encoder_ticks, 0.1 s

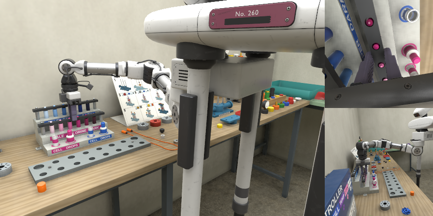R joints 30 103 -87 85 -77 93 -27, 793 132 959, 0 0 -100, -99 12 0, 21. Torso joints 588. Base. Camera -190 576 1292, 67 -69 -28, -72 -69 0
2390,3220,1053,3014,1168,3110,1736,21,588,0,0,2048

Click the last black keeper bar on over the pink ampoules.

2388,3221,1053,3008,1173,3116,1734,36,589,0,0,2048
